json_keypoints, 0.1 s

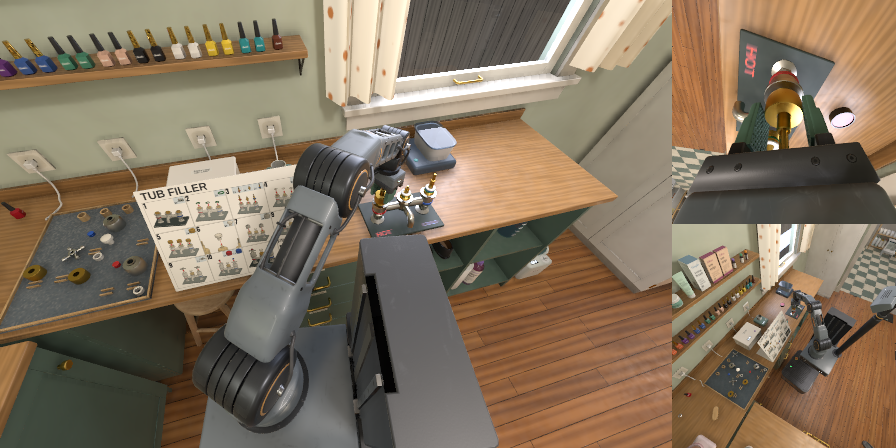R -261 -486 137, 0 0 -100, 61 -79 0, 43. Base. Head -95 52. Camera -67 92 740, -5 -61 -79, -100 9 0
{"arm": {"points": [-261.7, -486.6, 256.7, -280.6, -461.0, 136.7, -241.7, -511.0, 136.6]}, "base": [0.0, 0.0, 0.000], "head": [-1.657, 0.906]}

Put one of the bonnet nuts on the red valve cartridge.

{"arm": {"points": [-261.6, -486.4, 255.7, -275.5, -462.9, 135.8, -246.8, -508.6, 135.7]}, "base": [-0.1, 0.0, 0.000], "head": [-1.654, 0.907]}
